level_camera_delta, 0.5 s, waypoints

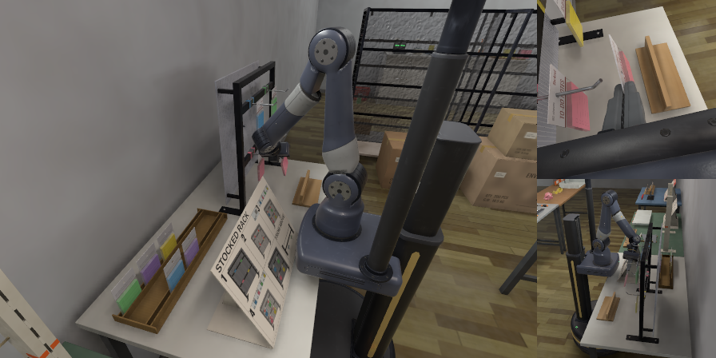R 57 491 962, 29 63 72, 96 -15 -25, 1. Base. Camera 749, 1 53 85, 100 -1 0

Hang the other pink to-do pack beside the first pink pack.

R482506509496500481499
